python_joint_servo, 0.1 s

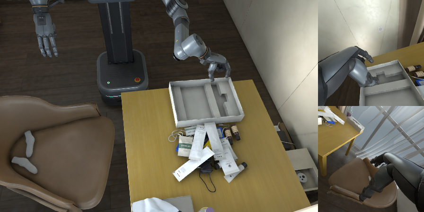R joints 35 81 -15 128 68 -84 51, 542 -272 1039, 0 0 -100, 100 0 0, 96, tips 17 -13 122, 29 106 124, 6 107 125, -18 107 121. L joints 64 37 -37 46 11 -95 113, 745 463 952, 30 18 -94, 18 -97 -13, 33, tips 17 -13 124, 27 -80 125, 6 -44 75, -13 -41 67. Torso joints 569. Camera 1429 34 1820, -54 12 -84, 15 99 4
right.servo_j([0.612, 1.408, -0.264, 2.242, 1.195, -1.469, 0.885])
right.gripper.move(0.096)
right.move_thumb(0.017, -0.013, 0.122)
right.move_index(0.029, 0.106, 0.124)
right.move_middle(0.006, 0.107, 0.125)
right.move_ring(-0.018, 0.107, 0.121)
left.servo_j([1.109, 0.652, -0.645, 0.805, 0.186, -1.666, 1.970])
left.gripper.move(0.033)
left.move_thumb(0.017, -0.013, 0.124)
left.move_index(0.027, -0.080, 0.125)
left.move_middle(0.006, -0.044, 0.075)
left.move_ring(-0.013, -0.041, 0.067)
torso.move(0.569)

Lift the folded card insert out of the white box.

right.servo_j([0.612, 1.408, -0.264, 2.242, 1.196, -1.469, 0.885])
left.servo_j([1.162, 0.612, -0.673, 0.696, 0.192, -1.614, 1.970])
left.move_thumb(0.016, -0.013, 0.124)
left.move_index(0.026, -0.080, 0.125)
